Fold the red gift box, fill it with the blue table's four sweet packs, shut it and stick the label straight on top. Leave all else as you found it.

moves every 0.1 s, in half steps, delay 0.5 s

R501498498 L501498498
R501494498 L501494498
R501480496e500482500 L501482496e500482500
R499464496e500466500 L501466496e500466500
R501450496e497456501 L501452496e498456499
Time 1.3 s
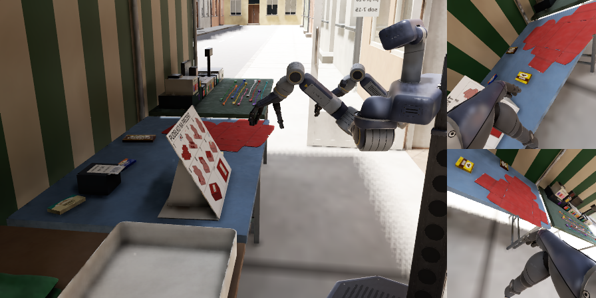C518 R627611724500600500417500555096t515488623i521606624m504606625r487607622l472604602e708610711 L547599642500600500583500445096t515512623i521394624m504394625r487393622l472396602e626595632

R501446496e497452503 L501446496e496452501
R501450498e499454502 L499450497e497454501
R501458498e500458500 L499458497e500458500
R501460498e500460500 L501460498e500460500
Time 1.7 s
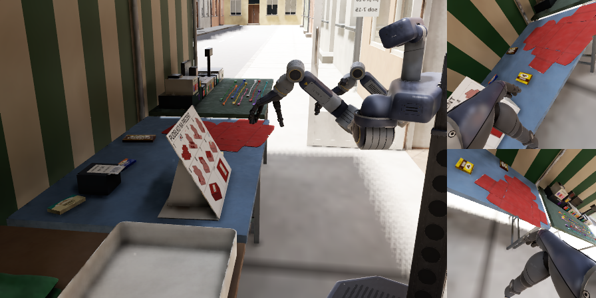C518 R627607724500600500417500555096t515488623i521606624m504606625r487607622l472604602e708605711 L547595642500600500583500445096t515512623i521394624m504394625r487393622l472396602e626590632

R499466497e501466498 L501466496e503466499
R499478496e501478496 L501480496e504478499
R501492496
hold
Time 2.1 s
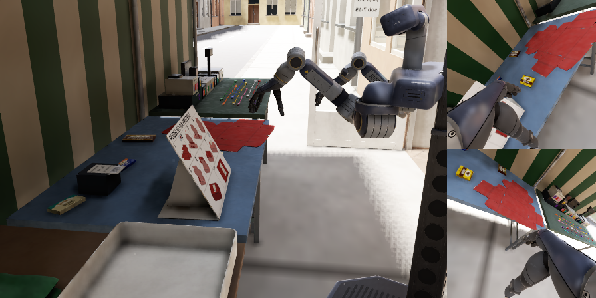C518 R627596724500600500417500555096t515488623i521606624m504606625r487607622l472604602e708595711 L547584642500600500583500445096t515512623i521394624m504394625r487393622l472396602e626580633

hold
hold
R500500500t500501500i500499500m500499500r500499500 L503502499t500499500i500501500m500501500r500501500
R493514519500502500500t500509501i500491501m500491500r500491500l500493504 L505520515500502500500t500491501i500509501m500509500r500509500l500507504
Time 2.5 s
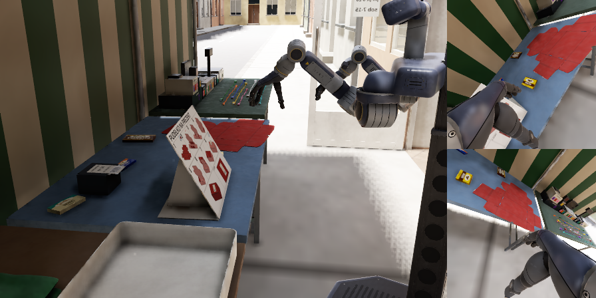C518 R627591724500600500417500555096t515488623i521606624m504606625r487607622l472604602e708590711 L547579642500600500583500445096t515512623i521394624m504394625r487393622l472396602e626575632

R484528539499506497500t500512501i500487501m500488500r500488500l500491505 L509540535499504497500t500488501i500513501m500512500r500512500l500509505
R478542558497508497500t500515501i500487501m500488500r500488500l501491504 L514558551497508497500t500485501i500513501m500512500r500512500l501509504
R473550571497510497500t500513500i500488500m500488500r500488500l501490504 L517570561497508497500t500487500i500512500m500512500r500512500l501510504
R471554577499510496500t500512500i500489500m500488500r500488500l500492502 L518576564498508495500t500488500i500511500m500512500r500512500l500508502e526538488
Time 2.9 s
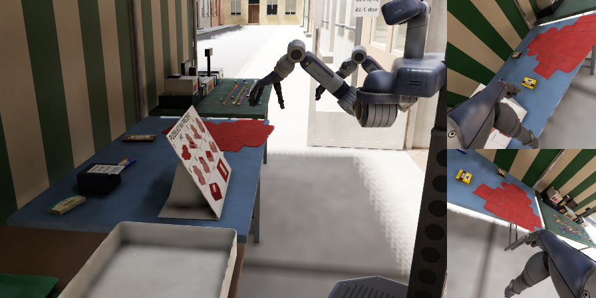C518 R627592724500600500417500555096t515488623i521605624m504606625r487606622l472604602e708590711 L547580642500600500583500445096t515512623i521395624m504394625r487393622l472396602e626575632

R471556577499510496500t500513500i500490500m500488500r500488500l500486501 L518576564499508496500t500487500i500510500m500512500r500512500l500513501e521532488
R472554575499512497500t500512500i500489500m500488500r500488500l500488500 L517576565499510497500t500488500i500511500m500512500r500512500l500512500
R472554575499512497500t500510500i500488500m500488500r500488500l500489500e467500510 L519576566497510497500t500490500i500512500m500512500r500512500l500511500
R472554575499510497500t500503500i500494500m500495500r500495500l500495500 L518574564498508495500t500499500i500502500m500501500r500506500l500505500
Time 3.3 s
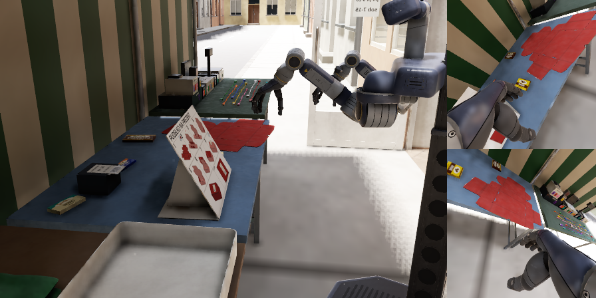C518 R621602738503600497421504561065t515507624i521586626m504589625r488589622l473591609e705593711 L550594655503600497580496441065t515493624i521414626m504412625r488411622l473409609e630583631

R472550573499510497500t500502500i500496500m500495500r500496500l500496500 L517570559499508496500t501488498i500507499m500503499r500505500l500505500
R476542562499510497500t500499500m500499500 L514560550499506497500t500497500i500503500m500504500r500502500
R483532547501506498500t500506499i500495499m500497499 L512546538501504498500t500496499i500504499m500502499l500502500
R491516525501504498500t500503500i500499500m500499500 L508524520t501486497i500509498m500505499
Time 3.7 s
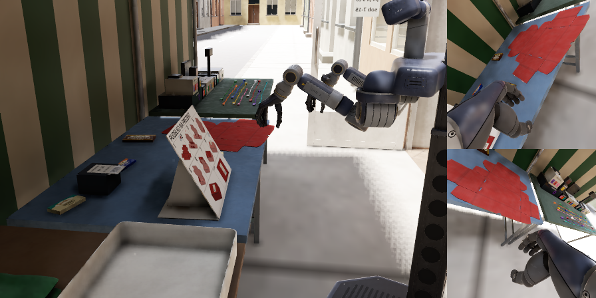C518 R615615756506600494426508567037t515521624i521572626m504573625r488573622l472575609e698594713 L555611670506600494575492435037t515479625i521428626m504427625r488427622l472424609e634591628

Rt500506499i500497499m500498500 L503506503500502500500t499502500i500499500m500501500
R501496496502500501500t500499500i500502500m500500501
R501496496t500499500 Lt499509502
hold
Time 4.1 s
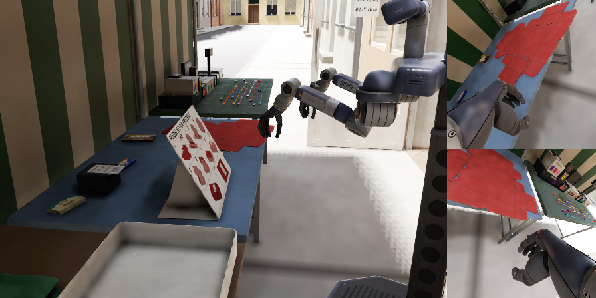C518 R611623767508599492430511570033t515522624i521569625m504571625r488571622l472573609e689594715 L557623680508599493573489432030t516475624i521431625m504429625r488429622l472428609e633595626

Rm500500499
L501496498
R499494496 L501496496
hold
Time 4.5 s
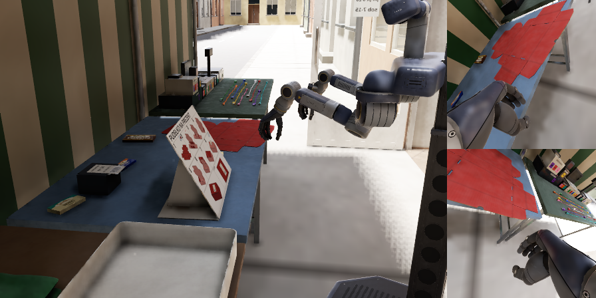C518 R611624768508599493430511571030t515524624i521570625m504570626r488571622l472573609e689594715 L558624680508599493572489432031t515477624i521430625m504430625r488429622l472428609e633595626

hold
hold
L499498497
Le489514496
Le476532489
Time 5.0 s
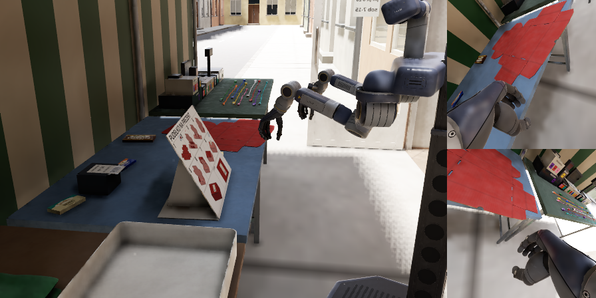C518 R610623768508599493430510571030t515524624i521570625m504570625r488571622l472573609e689593715 L558624680508599493572489432032t515477625i521430625m504430625r488429622l472428609e633595626

Le467542484
Le464540483
Le464536483
Le462534482
Le467526484
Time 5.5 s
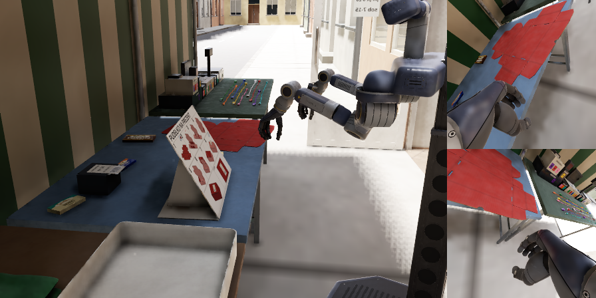C518 R610623768508599493430511571030t515524624i521570625m504570625r488571622l472573609e689594715 L558623680508599493572490432032t515477625i521430625m504430625r488429622l472428609e631599625

hold
hold
hold
hold
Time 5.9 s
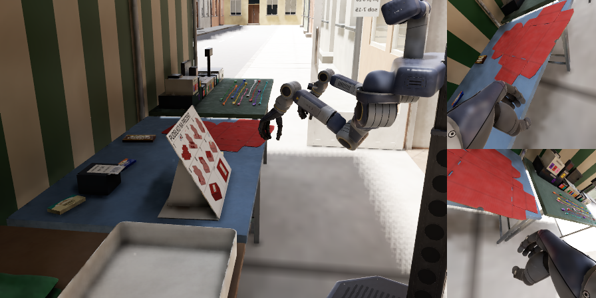C518 R610623768508599493430510571030t515524624i521570625m504570625r488571622l472573609e689594715 L558624680508599493572489432032t515477625i521430625m504430625r488429622l472428609e623607621

Re487516495
Re476532489
Re470536487
Re470532487
hold
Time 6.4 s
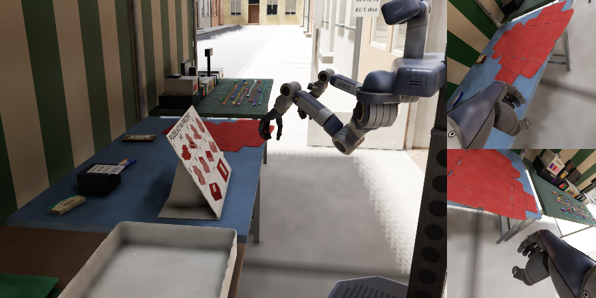C518 R611623768508599493430510571030t515524624i521570625m504570625r488571622l472573609e689594715 L558624680508599493572489432032t515477625i521430625m504430625r488429622l472428609e621609620

hold
hold
B502498501
B509494504
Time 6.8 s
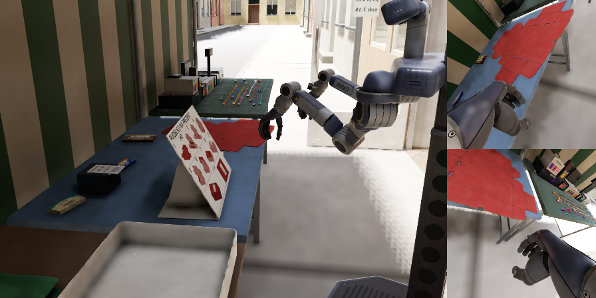C518 R610623768507599493430510571031t515524624i521570625m504570625r488571622l472573609e683601713 L557624680508599493572489432032t515477625i521430625m504430625r488429622l472428609e621609620

L501500498 B518489509
B527484513
B535479516
B542474519
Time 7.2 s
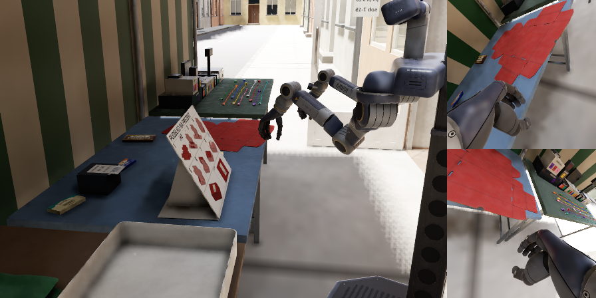C518 R610623768508599493430510571031t515524624i521570625m504570625r488571622l472573609e683601713 L557623680508599493572489432032t515477625i521430625m504430625r488429622l472428609e621609621

B547471522
B551469525
R501498496 B554468526
B556467526
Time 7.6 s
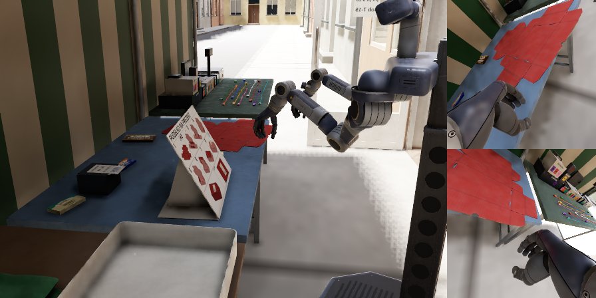C518 R596623780508599493427510568031t515524624i521570625m504570625r488571622l472573609e672601725 L547624689508599493575489435032t515477625i521430625m504430625r488429622l472428609e614609631

B556466526
B555467526
B552469525
B547471523
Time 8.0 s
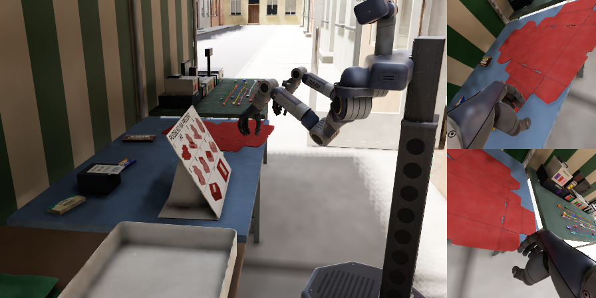C518 R573623796508599494423510563031t515524624i521570625m504570625r488571622l472573609e651601748 L531623702508599494579489440032t515477625i521430625m504430625r488429622l472428609e600609650

B541474520
B535478517
B528483513
B519488509
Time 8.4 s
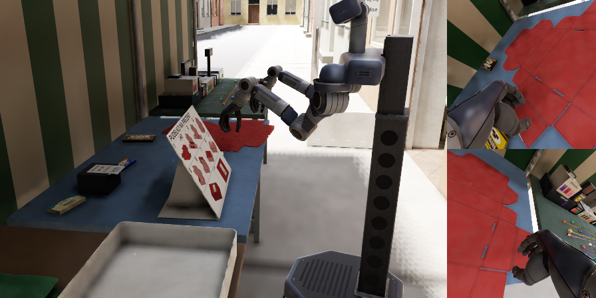C518 R541624815509599494418511556031t515524624i521570625m504570625r488571622l472573609e626601772 L507624718509599494584489447032t515477625i521430625m504430625r488429622l472428609e583609670

B510494505
hold
hold
hold
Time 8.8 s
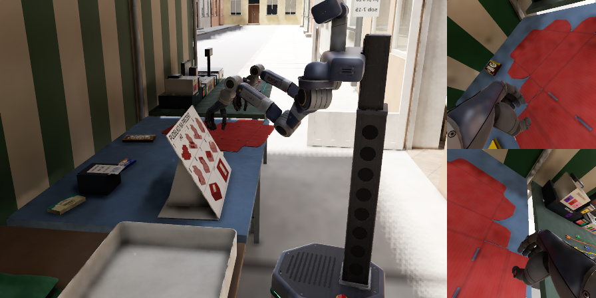C518 R523624824509599495415511552031t515524624i521570625m504570625r488571622l472573609e609601786 L494624726509599495587489451032t515477625i521430625m504430625r488429622l472428609e571609682

hold
hold
hold
hold
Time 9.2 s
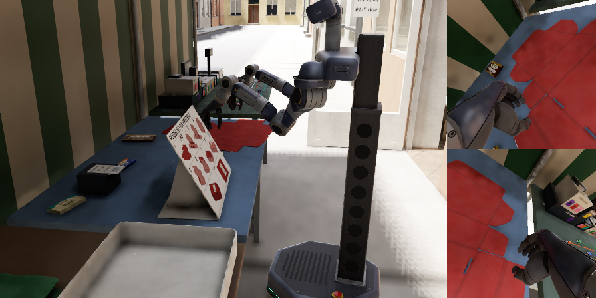C518 R522623824509599495415510551031t515524624i521570625m504570625r488571622l472573609e606601789 L493623726509599495587489452032t515477625i521430625m504430625r488429622l472428609e569609684

hold
L495500477
L488500456500502500500
L484500448
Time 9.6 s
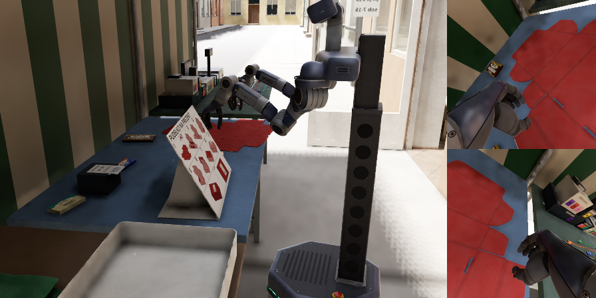C518 R521624825509599495415511551031t515524624i521570625m504570625r488571622l472573609e606601789 L492624726509599495587489452032t515477625i521430625m504430625r488429622l472428609e569609684

L485500452500502500500
L492500469
hold
hold
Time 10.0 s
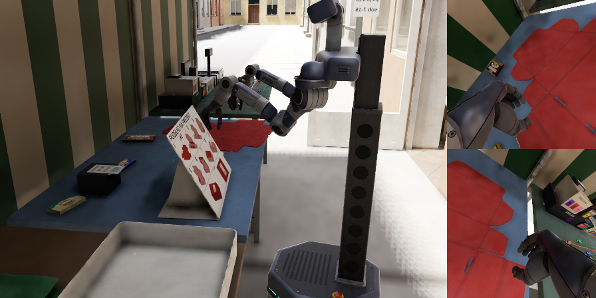C518 R522624825509599495415510551031t515524624i521570625m504570625r488571622l472573609e606601789 L491624722509599495587489451032t515477625i521430625m504430625r488429622l472428609e568610683

hold
hold
hold
R501498496
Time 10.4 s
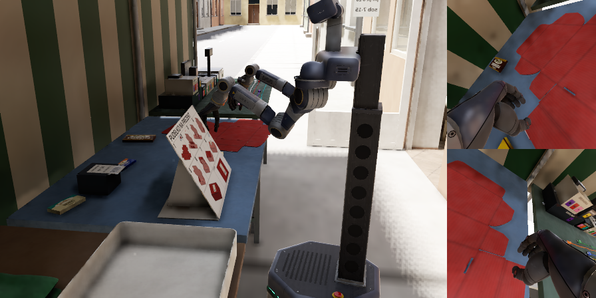C518 R522623825509599495415510551031t515524624i521570625m504570625r488571622l472573609e606601789 L489624715509599495586489450032t515477625i521430625m504430625r488429622l472428609e567612681

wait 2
R500522506 L494522498
R499546515 L487546500
R497556514500502500500 L485556499
R499550510 L489552500502498501500
R501540503 L496542499
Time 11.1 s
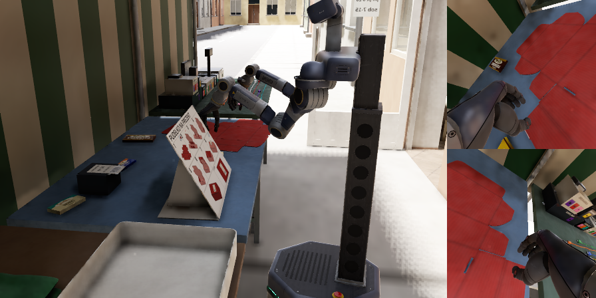C518 R522624824509599495415510551031t515524624i521570625m504570625r488571622l472573609e606601789 L489624715509599495586489450032t515477625i521430625m504430625r488429622l472428609e567611682

R503530499 L501530498
R503522497 L503522497e508506496
R505516498 L506516496
L505508498
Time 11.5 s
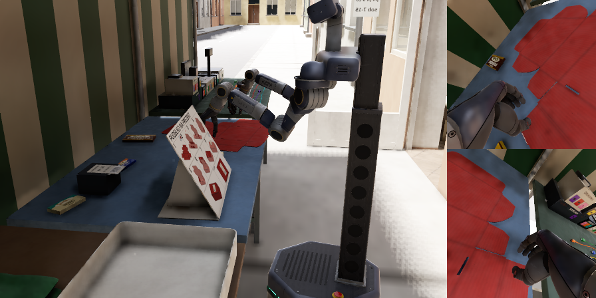C518 R521635828509599494415511552031t515524624i521570625m504570625r488571622l472573609e606605786 L486635716509599495586489451032t515477625i521430625m504430625r488429622l472428609e567616678

R503502497
R501502498500500500500 L501502498
hold
B499500500
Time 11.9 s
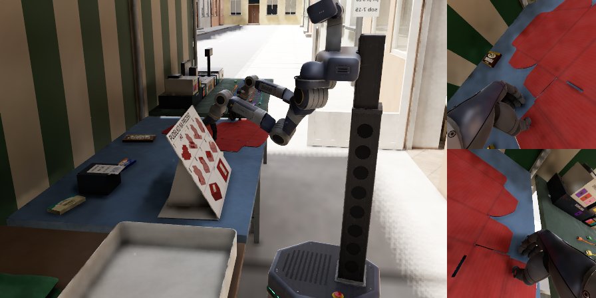C518 R521640828509599495415510552030t515524624i521570625m504570625r488571622l472573609e607608785 L486641716509599495587490451032t515477625i521430625m504430625r488429622l472428609e569618677

B492498504
Ri500501501 B479493511
B465488519
R513502494 B454485524
B447483527
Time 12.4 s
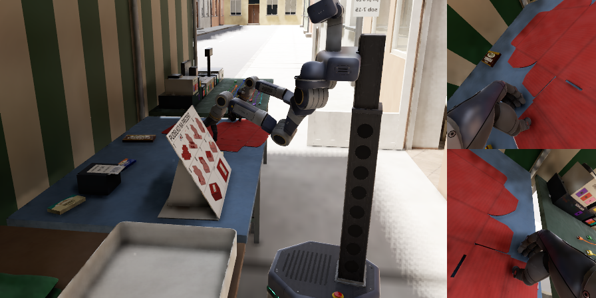C518 R521640828508600495415510552030t515524624i521569625m504570625r488571622l472573609e607608785 L486641716509600496587490451031t515477625i521430625m504430625r488429622l472428609e569618677

Li500503501 B446482528
Ri500498499 B449483526
Ri500498499 Li500503500 B456486523
B467490517
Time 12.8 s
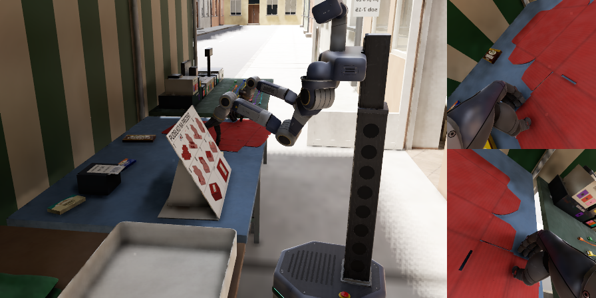C518 R525640824508600496413509548032t515524624i521572626m504570625r488571622l472573609e616608784 L495640710509600496589491455033t515477625i521428625m504430625r488429622l472428609e583618674

Li500502499 B481494510
hold
Rm500499501
hold
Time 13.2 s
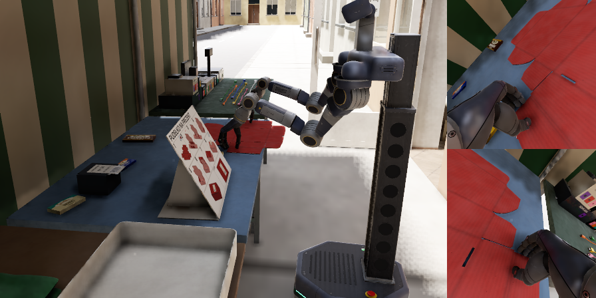C518 R539640815509600496409510541031t515524624i521570625m504570625r488571622l472573609e630608783 L517640700509600497592491462032t515477625i521429626m504430625r488429622l472428609e606618671

Ri500503501m500501501 Li500497501
L505500498i500495501m500499501
Ri501504501 Li500495501
Rm500502500 Li500495501
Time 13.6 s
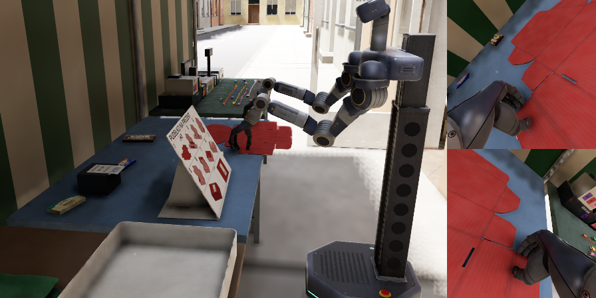C518 R542641813509600496408510539030t515524624i521568625m504570625r488571622l472573609e632608783 L524641697509600497593490465030t515477625i521433625m504430625r488429622l472428609e611618670

Ri501504501
Ri500504501 Li500495500
hold
R502500501m500499500 L504500501
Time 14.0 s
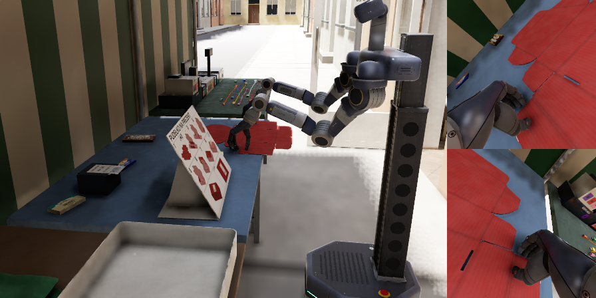C518 R542640813509600496408510539030t515524624i521568625m504569625r488571622l472573609e632608783 L524641697509600497593490464031t515477625i521433625m504430625r488429622l472428609e611618670

R508502507i500504501 L511502506i500497501
R513504511i500504501 L516502510
R516504508 L517504506
R514504503 L514504503i501500500
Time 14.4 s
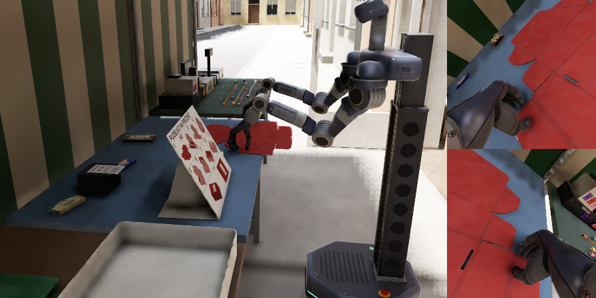C518 R542640813509599496408510539031t515524624i521569625m504571625r488571622l472573609e632608783 L524641697509600497593490465032t515477625i521430625m504430625r488429622l472428609e611618670

Ri499501500 Li501502500
hold
Ri499499499 Li500503500
Ri499498500 Li500503500
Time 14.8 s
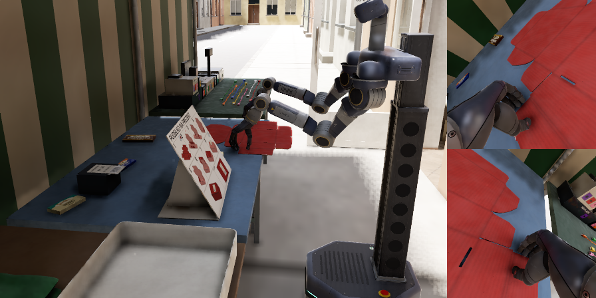C518 R543640814509600496408509538032t515524624i522572626m504570625r488571622l472573609e634609783 L526640698509600497593491465034t515477625i521427626m504430625r488429622l472428609e613619670

R506504500i499498500 L506504500i500504500
R511504500i499498500 L511504498i500504500
R515504499i500497499 L514504496
R513504498 L511504498i500503500
R510500497i500498500 L509500499i500503499
R503492497 L505488498
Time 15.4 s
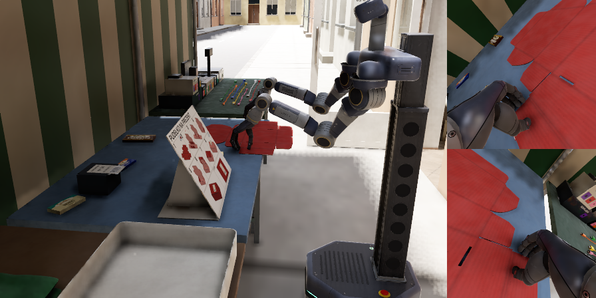C518 R544640814509600496408509539032t515524624i521572626m504570625r488571622l472573609e634609783 L526640698509600497593491465033t515477625i521428626m504430625r488429622l472428609e613619670

R501482498 L501470498i500502499
R499472497 L498454499i500499500
R497468497 L498448499
R496466499i501501500 L497446497
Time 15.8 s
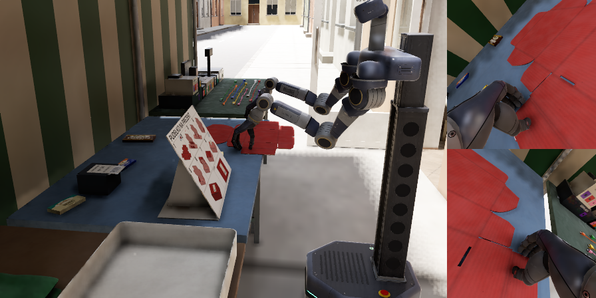C518 R546640814509600496408510539030t515524624i521570625m504570625r488571622l472573609e636610783 L528640698509600497593490465032t515477625i521430626m504430625r488429622l472428609e614620670

R498472499 L497456497i500499500
R501484498 L501478498
R501494498
hold
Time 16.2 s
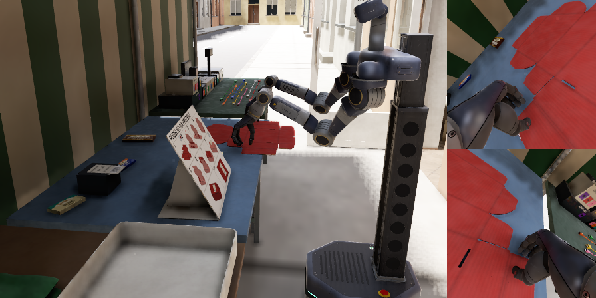C518 R546636814509599496408510539030t515524624i520569625m504570625r488571622l472573609e635608784 L528632698510599497593490464031t515477625i521431625m504430625r488429622l472428609e612616673

hold
hold
hold
hold
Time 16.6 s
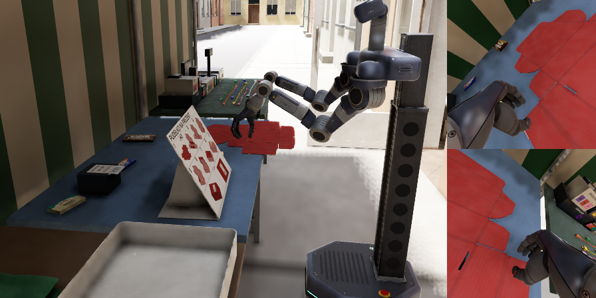C518 R545632815510599496408510539031t515524624i521570625m504570625r488571622l472573609e634606785 L527627698510599497593490465032t515477625i521430625m504430625r488429622l472428609e610613674

L501500498
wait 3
L503498499
L501494498499498502500
L501488498499496504500
L499482497498496506500e495502496
L499478497497496508500e491506490
L499474497497494509500e489508488
L501468498497492514500e490510486
L503466499498490516500e489512483
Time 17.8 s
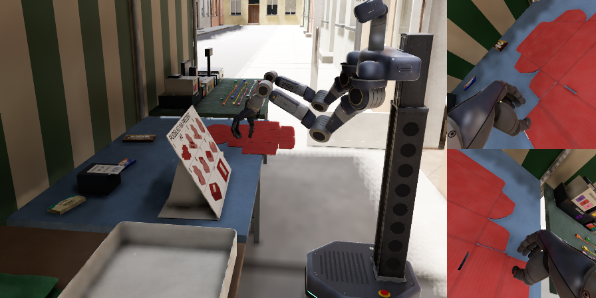C518 R545632815510599496408510539031t515524624i521570625m504570625r488571622l472573609e633606785 L527626698509600496593490465032t515477625i521430625m504430625r488429622l472428609e610613674

L506464502498490516500e488512481
L509462505498490516500e484510479
L514462509498492518500e485512478
L519464513499492521500e485514476
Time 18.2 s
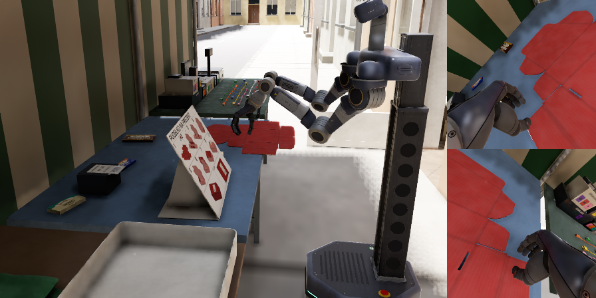C518 R545632815510599496408510539031t515524624i521570625m504570625r488571622l472573609e633606785 L526621698502600494595496470032t515477625i521430625m504430625r488429622l472428609e608615672

L526466518499492521500e486514474
L531470519501494522500e484514473
L537476521503496522500e485514471
L542484525503496522500e487514470
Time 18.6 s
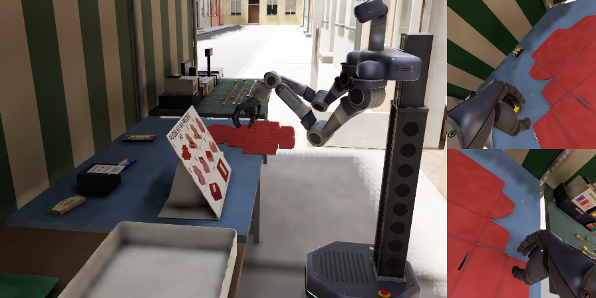C518 R545632815510599496408510539031t515524624i521570625m504570625r488571622l472573609e633606785 L527613699490599492597508477032t515477625i521430625m504430625r488429622l472428609e605618667

L548490527503498520500e487512472
L556498528504502518500e487512470
L560504528504504518500e487510470
L563510524505504517500e489510471
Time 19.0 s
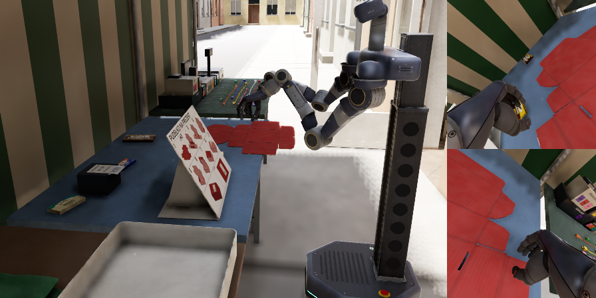C518 R545632815510599496408510539031t515524624i521570625m504570625r488571622l472573609e633606785 L532606704474596491595524482032t515477625i521430625m504430625r488429622l472428609e602621661

L566516523507506515500e490510473
L567524519506508513500e491510471
L569528516507510509500e492508474
L568532511506510506500e493508476
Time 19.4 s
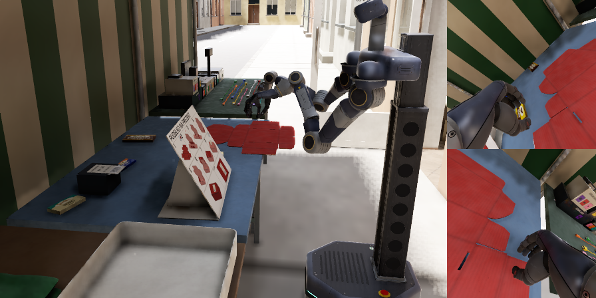C518 R545632815510599496408510539031t515524624i521570625m504570625r488571622l472573609e633606785 L543604710459591494590540483032t515477625i521430625m504430625r488429622l472428609e599624654

L567534509506510506500e495506479
L564534505507510505500e497504480
L561532502506510502500e498504482
L558532499506510500500e499504485
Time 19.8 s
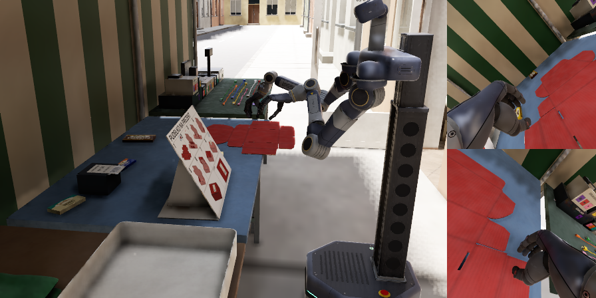C518 R545632815510599496408510539031t515524624i521570625m504570625r488571622l472573609e633606785 L557609716449586500584550481032t515477625i521430625m504430625r488429622l472428609e598627648

L553530495504508499500e498504487
L546526495504508499500e498502489
L540522495503506499500e499502491
L534518493503506499500e500502494
